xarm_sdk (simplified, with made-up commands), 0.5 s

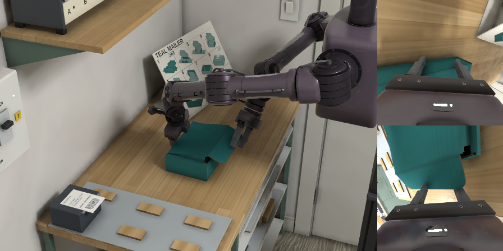R 414 -28 72, 20 52 -83, -11 -83 -54, 66. L 632 -3 57, 12 -43 -89, -3 -90 43, 75. Base. Camera -167 1568 1199, 37 -76 -53, -90 -43 -1
right.set_servo_cartesian([414.5, -28.2, 72.4, -146.8, -6.3, -11.3])
right.set_gripper_position(512)
left.set_servo_cartesian([632.5, -2.9, 57.5, 154.2, -7.0, 1.7])
left.set_gripper_position(579)
base.move(0.0, 0.0, 0.0)

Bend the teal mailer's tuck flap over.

right.set_servo_cartesian([466.7, -28.3, 117.7, -147.0, -9.8, -7.9])
right.set_gripper_position(503)
left.set_servo_cartesian([622.1, -8.4, 55.0, 154.2, -6.0, 0.7])
left.set_gripper_position(580)
base.move(0.0, -0.1, 0.0)
